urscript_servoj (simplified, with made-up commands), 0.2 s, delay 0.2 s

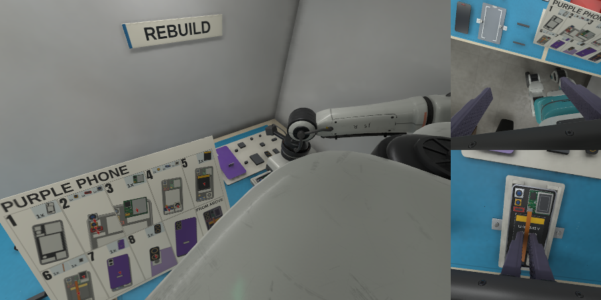R joints 90 114 -116 131 -107 72 43, 202 -449 40, -3 1 -100, -39 -92 0, 12. L joints 160 33 -116 91 -34 107 -127, 328 176 509, 0 0 -100, 0 -100 0, 128. Torso joints 389. Base. Head -51 44. Camera 122 -64 562, 45 -56 -69, -78 -63 0
right: servoj([1.5677, 1.9905, -2.0290, 2.2950, -1.8684, 1.2554, 0.7571])
right: rq_move(232)
left: servoj([2.7894, 0.5774, -2.0207, 1.5916, -0.5924, 1.8714, -2.2116])
left: rq_move(0)
set_torso([0.389])
set_base([0.000, 0.000, 0.0000])
set_head([-0.8909, 0.7680])

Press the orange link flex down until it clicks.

right: servoj([1.6183, 1.8839, -2.0215, 2.1672, -1.8095, 1.2534, 0.7280])
right: rq_move(255)
left: servoj([2.7903, 0.5784, -2.0206, 1.5929, -0.5922, 1.8712, -2.2112])
set_base([0.000, 0.000, 0.0001])
